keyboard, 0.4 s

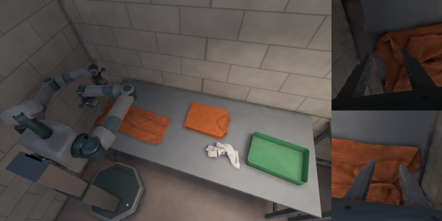R -672 1126 818, 1 100 -1, -92 1 39, 48. L -669 1153 1070, -1 100 0, 92 1 -38, 59. Base. Camera 1342, -8 81 58, 100 10 0

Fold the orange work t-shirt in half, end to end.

R> a37 f53 w15 L> a2 f38 w2 z3
